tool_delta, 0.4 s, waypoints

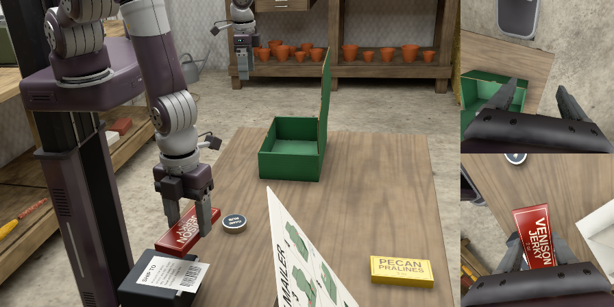R -117 498 715, 0 100 -1, 88 0 -47, 57. L 16 423 1398, 0 100 0, 23 0 97, 80. Base. Camera 640, -4 45 89, 100 8 0

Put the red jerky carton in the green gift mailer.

R653499500500501491497 L500501500 B500500500
